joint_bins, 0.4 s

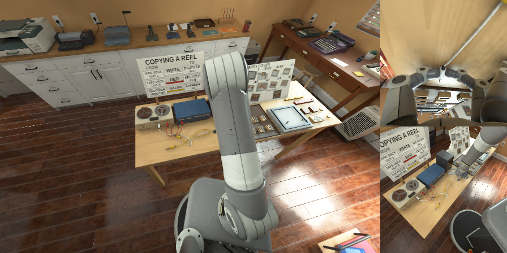R joints -32 42 -26 122 -17 11 -10, 564 -12 5, 24 -28 -93, 82 57 4, 9, tips 0 -20 157, 30 126 156, 0 13 160, -30 124 157. Torso joints 773. Camera 10 169 811, 56 10 -82, 17 -98 0

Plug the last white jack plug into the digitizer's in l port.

128 128 128 128 128 128 128 0 128 142 120 128 123 132 128 108 114 128 116 137 128
